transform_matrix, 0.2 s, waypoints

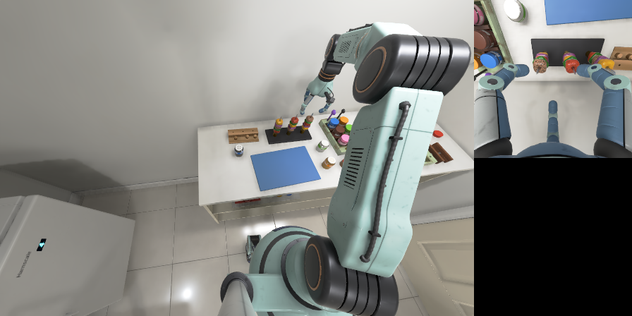R 608 -126 204, 0 0 -100, 38 93 0, 84, tips 0 -50 146, 44 25 145, -43 25 146. Base. Camera 35 211 731, 49 0 -87, 1 -100 0
matrix: -0.927 0.375 0.005 0.608 0.375 0.927 -0.003 -0.126 -0.006 -0.001 -1.000 0.204; gripper: 0.084; thumb: 0.000 -0.050 0.146; index: 0.044 0.025 0.145; middle: -0.043 0.025 0.146
base: 0.000 0.000 0.000

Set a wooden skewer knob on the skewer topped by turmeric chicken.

matrix: -0.927 0.375 0.005 0.608 0.375 0.927 -0.003 -0.126 -0.005 -0.001 -1.000 0.204; gripper: 0.142; thumb: 0.000 -0.081 0.147; index: 0.071 0.041 0.146; middle: -0.071 0.041 0.147
